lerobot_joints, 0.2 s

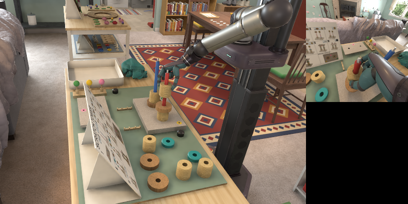R joints -70 73 -54 135 -14 -41 123, 454 71 228, 31 35 -88, 74 -67 0, 34, tips 15 12 124, 15 79 125, 6 45 62, -10 42 56, -22 42 51. Torso joints 859. Base. Camera 881 1063 773, -30 -81 -51, -95 31 8
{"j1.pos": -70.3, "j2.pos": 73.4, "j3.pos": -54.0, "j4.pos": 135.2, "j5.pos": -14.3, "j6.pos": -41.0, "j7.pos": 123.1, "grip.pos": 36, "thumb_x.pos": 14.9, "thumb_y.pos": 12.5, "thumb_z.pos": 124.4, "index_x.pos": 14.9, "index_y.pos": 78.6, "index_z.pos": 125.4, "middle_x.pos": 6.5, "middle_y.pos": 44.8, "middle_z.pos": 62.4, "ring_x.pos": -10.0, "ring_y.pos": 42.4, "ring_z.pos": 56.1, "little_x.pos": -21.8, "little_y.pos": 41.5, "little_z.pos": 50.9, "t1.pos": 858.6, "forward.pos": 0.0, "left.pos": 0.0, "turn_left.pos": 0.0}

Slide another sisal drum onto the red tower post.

{"j1.pos": -69.8, "j2.pos": 81.5, "j3.pos": -49.4, "j4.pos": 131.9, "j5.pos": -7.5, "j6.pos": -43.1, "j7.pos": 123.9, "grip.pos": 20, "thumb_x.pos": 16.0, "thumb_y.pos": 26.4, "thumb_z.pos": 123.1, "index_x.pos": 16.2, "index_y.pos": 65.2, "index_z.pos": 124.1, "middle_x.pos": 6.4, "middle_y.pos": 44.8, "middle_z.pos": 62.3, "ring_x.pos": -10.5, "ring_y.pos": 41.9, "ring_z.pos": 56.7, "little_x.pos": -21.4, "little_y.pos": 41.5, "little_z.pos": 50.7, "t1.pos": 858.5, "forward.pos": -0.1, "left.pos": 0.0, "turn_left.pos": 0.0}
